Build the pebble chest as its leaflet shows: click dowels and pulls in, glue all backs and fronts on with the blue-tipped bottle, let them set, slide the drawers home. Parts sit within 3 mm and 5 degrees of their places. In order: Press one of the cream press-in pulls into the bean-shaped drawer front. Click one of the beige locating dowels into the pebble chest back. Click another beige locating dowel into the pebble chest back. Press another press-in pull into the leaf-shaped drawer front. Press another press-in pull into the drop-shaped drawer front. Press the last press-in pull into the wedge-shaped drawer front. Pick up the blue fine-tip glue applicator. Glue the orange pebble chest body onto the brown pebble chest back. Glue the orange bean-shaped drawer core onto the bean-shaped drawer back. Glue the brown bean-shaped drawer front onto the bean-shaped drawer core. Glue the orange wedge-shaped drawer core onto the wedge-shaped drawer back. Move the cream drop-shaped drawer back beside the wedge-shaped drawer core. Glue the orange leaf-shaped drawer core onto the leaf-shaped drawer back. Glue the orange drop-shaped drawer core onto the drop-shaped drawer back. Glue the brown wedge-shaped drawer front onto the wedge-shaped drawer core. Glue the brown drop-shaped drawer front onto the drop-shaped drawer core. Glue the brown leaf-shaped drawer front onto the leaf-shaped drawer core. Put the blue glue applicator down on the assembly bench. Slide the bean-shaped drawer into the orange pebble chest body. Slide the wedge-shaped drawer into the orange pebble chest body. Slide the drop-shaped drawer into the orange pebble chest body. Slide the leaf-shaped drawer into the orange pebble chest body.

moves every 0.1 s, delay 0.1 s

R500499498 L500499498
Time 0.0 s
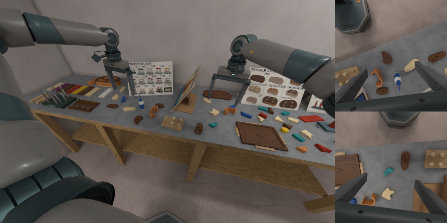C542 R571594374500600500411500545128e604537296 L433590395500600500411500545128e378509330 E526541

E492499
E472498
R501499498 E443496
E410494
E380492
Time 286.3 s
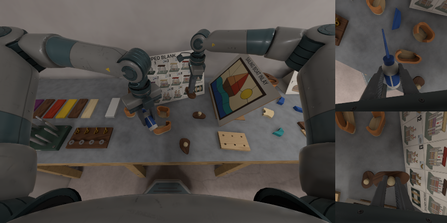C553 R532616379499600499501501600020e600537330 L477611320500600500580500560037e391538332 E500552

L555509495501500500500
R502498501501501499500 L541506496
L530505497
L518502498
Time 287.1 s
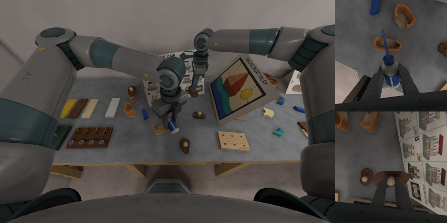C553 R535616380500600500506500600020e602537329 L498615318500600500580500560037e417541341 E500552

hold
hold
R498499498 L498499499
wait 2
R498499499 L498499499
hold
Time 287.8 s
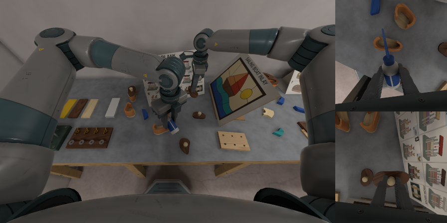C553 R535616380500600500506500600020e602537329 L498615318500600500580500560037e417541341 E500552

hold
hold
L499500497494500496500
L498501494488500490500
L497502491478500483500
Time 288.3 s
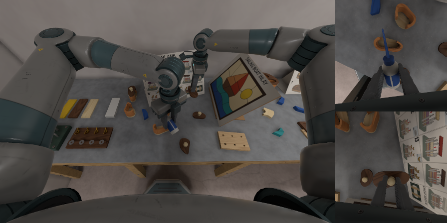C553 R534616380500600500506500600020e602537329 L498615318501600499580500560037e416542341 E500552

L495503488470500476500
L494502486464500472500
L493501486461499470500
L493499486461499470500
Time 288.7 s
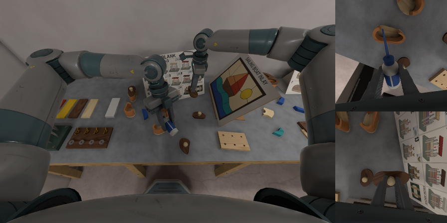C553 R535616380500600500506500600020e602537329 L497616314525591466580501560037e393563334 E500552

L494499488463499471500
L495503490469499475500
L496508493477499481500
L497512495486500488500
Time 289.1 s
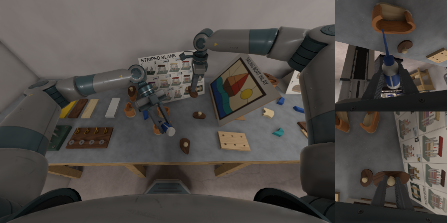C553 R535616380500600500506500600020e602537329 L495616311546563438580501560037e384579326 E500552

L499514497
L499512496
L498509495499500500500
L497505492
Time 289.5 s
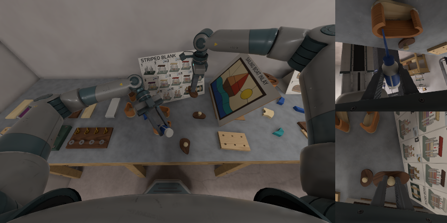C553 R535616380500600500506500600020e602537329 L494621310552550431580500560037e381589321 E500552

L495502489
L497500486
L499499485
L503496486
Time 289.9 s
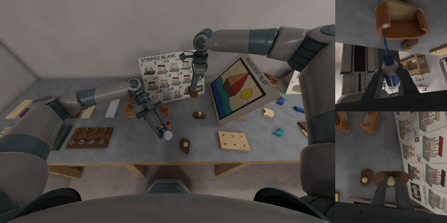C553 R535616380500600500506500600020e602537329 L493622308552550431580500560037e380589320 E500552

L507494486
L513494488
L519496490
L522500495
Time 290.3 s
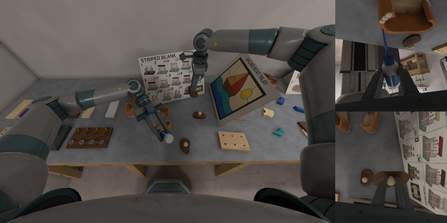C553 R535616380500600500506500600020e602537329 L494621304552550431580501560037e380589320 E500552

L521503500
L519504504
L517502505
L517500506
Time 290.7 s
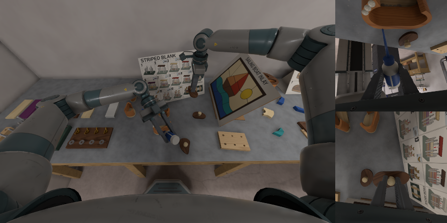C553 R535616380500600500506500600020e602537329 L501622303552550430580501560037e385591323 E500552

L517499507
L517499507
L517499506
L518496507
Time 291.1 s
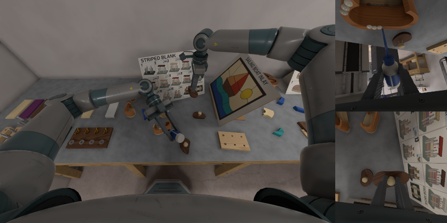C553 R535616380500600500506500600020e602537329 L506622305552550430580501560037e391591326 E500552

L518494507
L518494512
L517497514
L513501516
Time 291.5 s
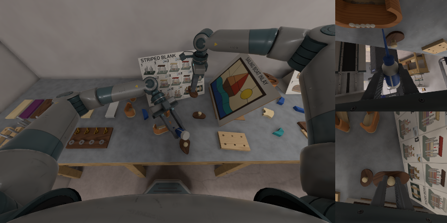C553 R535616380500600500506500600020e602537329 L512621308552550430580501560037e397591329 E500552

L508503514
L502503512
L498502509
L494501507
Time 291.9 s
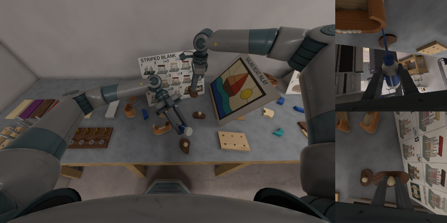C553 R534616380500600500506500600020e602537329 L515622313552550430580501560037e401591330 E500552

L490500505
L488499503
L487499501
L490499500
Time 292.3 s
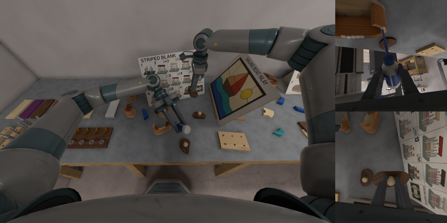C553 R535616380500600500506500600020e602537329 L513622315552550431580500560037e399590330 E500552

hold
hold
hold
hold
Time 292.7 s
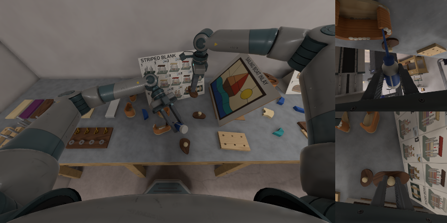C553 R535616380500600500506500600020e602537329 L511622315552550431580501560037e397590329 E500552

R494500489500507500500 L499487499
R487500477500516500500 L496476500501500501500
R476501460500528500500 L481466506506497505500
R468501447500537500500 L463466513512493510500
R462502437500544500500e489490503 L442474521518488515500
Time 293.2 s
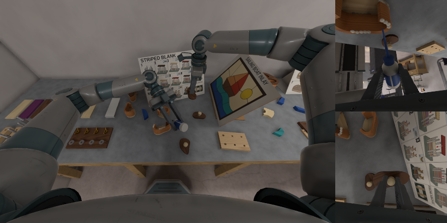C553 R530617373500600500524500597020e601536328 L508615316551553433579501561037e393582330 E500552

R459503432500547501500e483489505 L428483526522485520500
R458503431499549501500e478489507 L420491529523484523500
R459504431499549501500e472490509 L418493530522484525500
R460503432499549501500e468489510 L417494531521484526500
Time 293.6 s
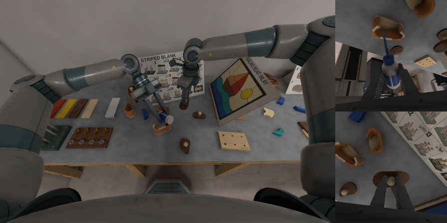C553 R519618356500600501563499577020e598532330 L490610324548574453570500572037e378568326 E500552

R461504433499548501500e463488510 L416494532520484528500
R465503439499544500500e462490510 L415493531519484529500
R469503447499538500500 L416492530518484529500
R477502459499529500500 L424491526515485527500
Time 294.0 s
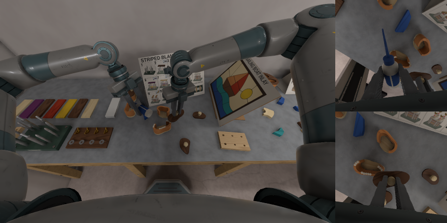C553 R506619335500600501594500535020e588528333 L464609335531593479556500583037e365553317 E500552

R484501471499521501500 L435492522512487524500
R491501483500513501500 L451493516508491519500
R497500491 L466495511506493514500
L480497506
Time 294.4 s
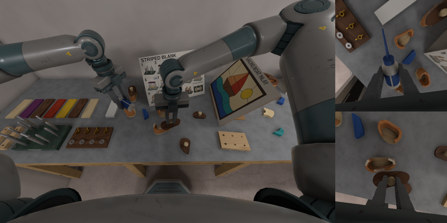C552 R500620325500600500600500509020e580527335 L442606343507600497542500591037e360545311 E500552

hold
hold
hold
hold
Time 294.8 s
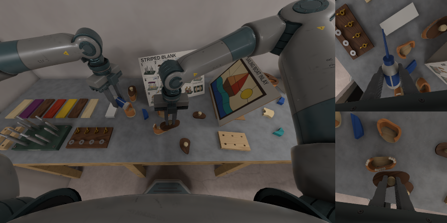C553 R499620324500600500600500506020e579526335 L436606344500600500539500592037e359544310 E500552

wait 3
R502499499 L503498499
hold
hold
L502499499
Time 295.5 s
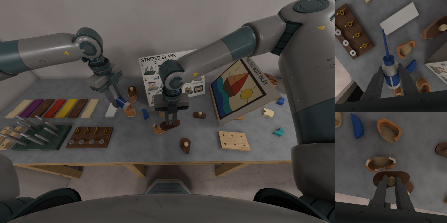C553 R499620324500600500600500506020e580526335 L437606345500600500539500592037e359544311 E500552

hold
hold
R493503504
R485506509
R476510515
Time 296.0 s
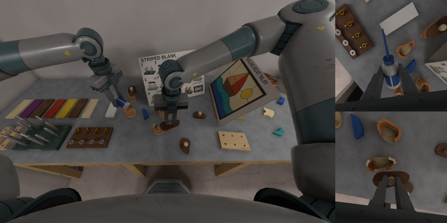C552 R498620325500600500600500506020e578527336 L437606345500600500539500592037e359544311 E500552

R472513517
R476516515
R484519510
R492518505
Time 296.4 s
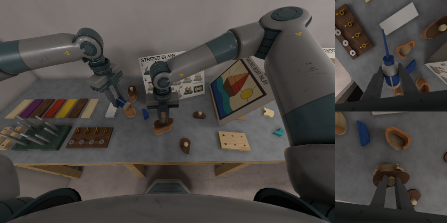C553 R491625330500600500600500507020e572530338 L437606345500600500539500592037e359544311 E500552

R498515501
R500511499
R500508499
hold
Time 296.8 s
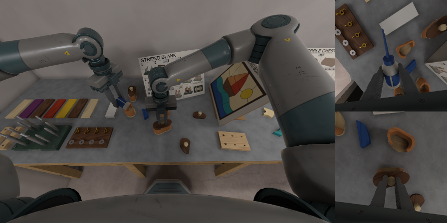C553 R489630331500600500600500506020e569534339 L437606344500600500539500592037e359544311 E500552

hold
R501501499
hold
hold
R501499499500500500500
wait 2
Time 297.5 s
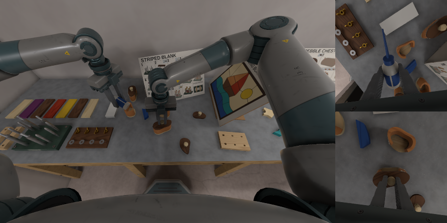C552 R489630331500600500600500506020e569535339 L437606345500600500539500592037e359544311 E500552

hold
R501499499500500500512
hold
hold
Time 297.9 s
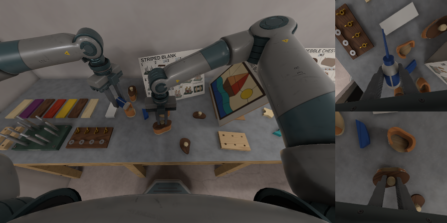C553 R489630331501600500600499506032e569535339 L437606345500600500539500592037e359544311 E500552

hold
R501495499
R501485499
R508475502
R524473509500499500500
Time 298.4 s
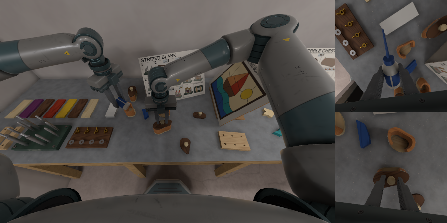C553 R489628331501600500600499506032e569534339 L437606344500600500539500592037e359544311 E500552

R544478517500498500500
R563491525500497500500
R574501530500496501500e572506481 L502498499500500501500
R580509532500496500500e575510477
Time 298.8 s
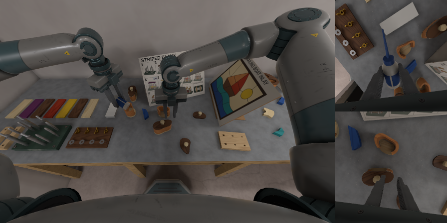C552 R502622337500600500600500509032e581531336 L437606345501600500539500592037e360544311 E500552

R581511532500496500504e572510473
R580511532500496500500
R575511530500496500500
R567510527
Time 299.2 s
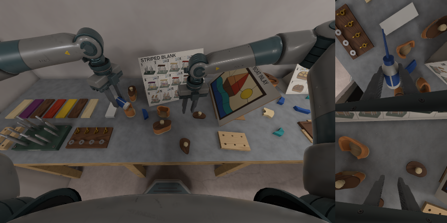C553 R527626347499600500599501513036e604534327 L437606344500600500539500592037e359543311 E500552

R555508521500497499500 L501499499
R541506516
R527503510
hold
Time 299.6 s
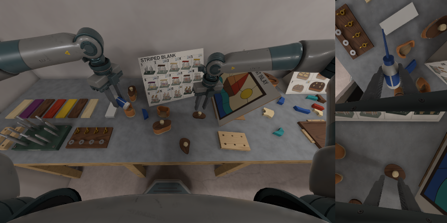C553 R545629354500600500599500516036e619538318 L437606345500600500539500592037e359543311 E500552

R506500502
hold
hold
hold
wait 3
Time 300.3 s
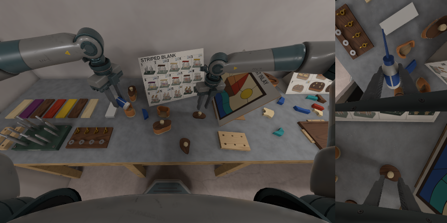C553 R547629355500600500599500516036e620538318 L437606345500600500539500592037e359543311 E500552

hold
R499509498
R499520498e496511505
R499531498e494516507
R499534499e494517507
R499531499
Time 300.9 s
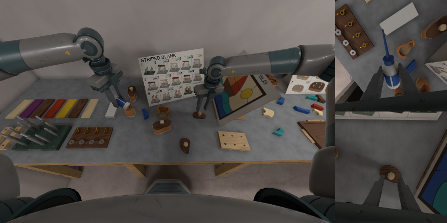C552 R547634355500600500599500516036e619541319 L437606345500600500539500592037e359544311 E500552

R500524499
R500515499
hold
hold
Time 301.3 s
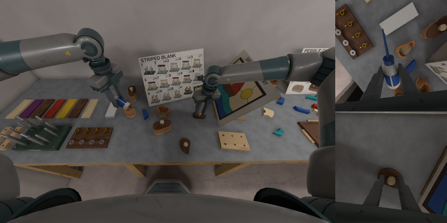C553 R546643355500600500599500516036e618545320 L437606344500600500539501592037e359544311 E500552

hold
R500499499500500500464
hold
hold
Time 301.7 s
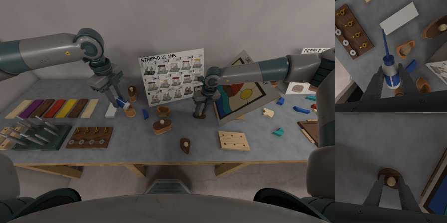C553 R546643355500600500599500516024e618546320 L437606345500600500539500592037e359544311 E500552

hold
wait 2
R501488498 L511500500
R501477500500498500500 L525502502
R505466509501489500500 L545505504
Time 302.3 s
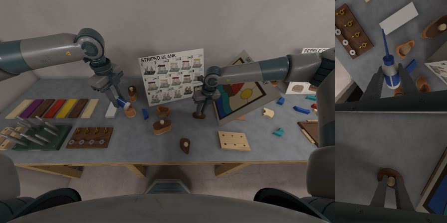C553 R546642355500600500599500516020e618545320 L438606345500600500539500592037e360544311 E500552

R509463520500479500500 L561507506
R514471532500468500500 L573509508
R516482540500460500500e495495503 L580509509e568501546
R517492543500456500500e493501505 L582510509
